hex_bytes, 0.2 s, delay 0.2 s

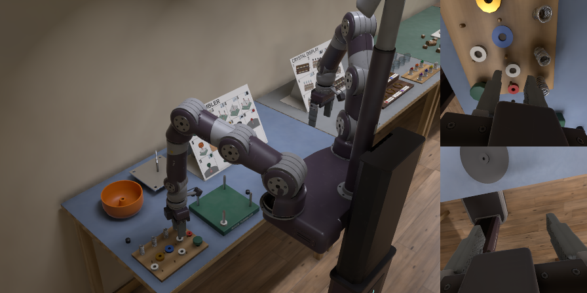R 397 913 1506, 0 100 -1, 70 0 72, 94. L -143 1155 1135, 0 100 0, -47 0 88, 36. Base. Camera 1219, 0 57 82, 100 0 0

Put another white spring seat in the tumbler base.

80080080080080080000080680088B8077FD8009F1800800800
